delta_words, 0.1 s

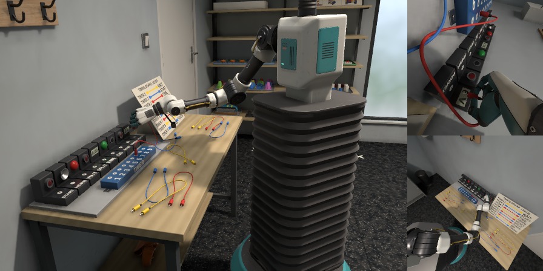R -368 480 1515, -82 43 38, -42 -2 -91, 1, tips 19 35 106, 19 57 108, 6 45 62, -10 43 56, -22 42 51. Base. Camera 1307, -1 34 94, 100 3 0

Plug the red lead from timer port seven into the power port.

R down 18 tipnear 2 tipleft 1 close 1t501509495i501492495m500499501r500500500l501500500 B500500500
